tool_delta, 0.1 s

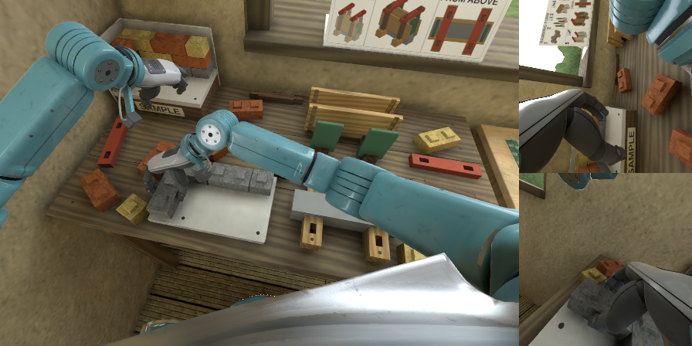R -222 500 261, -20 93 -32, -97 -14 20, 46, tips 15 15 124, 21 76 125, 4 76 125. L -224 365 447, -35 86 37, -72 0 -69, 64, tips 15 -7 124, 21 -86 125, 4 -87 125. Base. Camera 547, 0 84 54, 100 0 0

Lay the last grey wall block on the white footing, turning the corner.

R498499505500500500485t504538489i499477494m501486496 L500500499500500500499t500500500i500500500m500500500
